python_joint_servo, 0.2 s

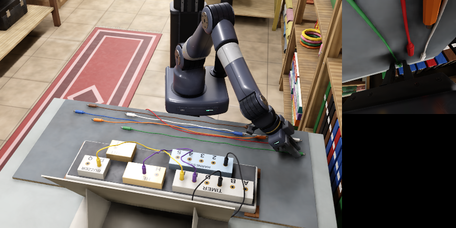R joints -17 45 65 49 55 96, 612 314 150, 15 69 -71, -98 22 1, 22. Torso joints 297. Base. Camera 1468 -109 1022, -77 2 -64, 2 100 1
arm.servo_j([-0.298, 0.789, 1.140, 0.849, 0.959, 1.675])
arm.gripper.move(0.022)
torso.move(0.297)
base.move(0.000, 0.000, 0.000)

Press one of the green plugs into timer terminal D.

arm.servo_j([-0.299, 0.791, 1.141, 0.849, 0.958, 1.674])
arm.gripper.move(0.000)
